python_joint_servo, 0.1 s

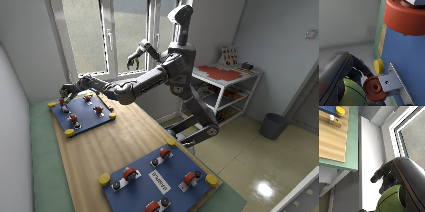R joints 46 50 -33 135 56 -96 40, 406 -180 175, 0 0 -100, 94 34 0, 35, tips 15 12 124, 15 81 125, 6 44 74, -10 40 66, -21 39 60. L joints 61 41 -67 75 19 -46 -3, 696 331 81, 47 62 -63, -80 60 -1, 27, tips 16 -17 124, 15 -73 125, 6 -45 63, -10 -42 56, -22 -42 51. Torso joints 343. Base. Camera 43 1021 565, 7 -85 -52, -99 -13 8
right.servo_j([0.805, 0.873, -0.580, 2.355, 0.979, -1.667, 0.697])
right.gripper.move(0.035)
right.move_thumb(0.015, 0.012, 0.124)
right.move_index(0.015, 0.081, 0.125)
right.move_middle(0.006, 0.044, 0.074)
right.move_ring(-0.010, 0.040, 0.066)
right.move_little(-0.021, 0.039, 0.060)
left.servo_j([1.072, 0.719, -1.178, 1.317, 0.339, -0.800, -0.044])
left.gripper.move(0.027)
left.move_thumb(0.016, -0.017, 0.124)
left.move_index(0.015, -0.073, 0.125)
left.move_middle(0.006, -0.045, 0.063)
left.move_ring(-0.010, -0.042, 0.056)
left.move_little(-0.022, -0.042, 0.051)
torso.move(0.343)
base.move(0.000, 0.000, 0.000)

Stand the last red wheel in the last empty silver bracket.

right.move_ring(-0.010, 0.041, 0.066)
left.servo_j([1.045, 0.707, -1.176, 1.292, 0.307, -0.774, -0.025])
left.gripper.move(0.012)
left.move_thumb(0.016, -0.035, 0.121)
left.move_index(0.017, -0.055, 0.121)
left.move_little(-0.021, -0.041, 0.051)
